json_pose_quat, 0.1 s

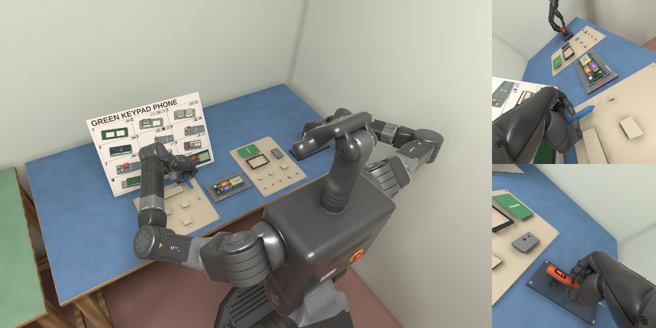R 446 -425 52, -2 2 -100, 100 3 -2, 12, tips 15 32 124, 21 59 125, 4 60 125, -13 60 122, -28 56 109. L 525 138 32, 0 0 -100, -8 100 0, 2, tips 18 -34 106, 18 -57 107, 6 -45 63, -10 -43 56, -22 -42 51. Base. Camera -214 440 1015, 53 -42 -74, -54 -84 9
{"right": {"position": [0.446, -0.425, 0.052], "rotation": [0.012, -0.698, -0.716, 0.001], "gripper": 0.012, "thumb": [0.015, 0.032, 0.124], "index": [0.021, 0.059, 0.125], "middle": [0.004, 0.060, 0.125], "ring": [-0.013, 0.060, 0.122], "little": [-0.028, 0.056, 0.109]}, "left": {"position": [0.525, 0.138, 0.032], "rotation": [0.001, 0.039, -0.999, 0.001], "gripper": 0.002, "thumb": [0.018, -0.034, 0.106], "index": [0.018, -0.057, 0.107], "middle": [0.006, -0.045, 0.063], "ring": [-0.010, -0.043, 0.056], "little": [-0.022, -0.042, 0.051]}, "base": [0.000, 0.000, 0.000]}

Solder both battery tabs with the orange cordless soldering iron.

{"right": {"gripper": 0.000, "thumb": [0.017, 0.051, 0.118], "index": [0.020, 0.047, 0.121], "middle": [0.004, 0.056, 0.123], "ring": [-0.013, 0.057, 0.121]}, "left": {"gripper": 0.000, "thumb": [0.018, -0.040, 0.104], "index": [0.020, -0.051, 0.104], "middle": [0.006, -0.044, 0.064], "ring": [-0.010, -0.042, 0.057], "little": [-0.021, -0.042, 0.051]}}
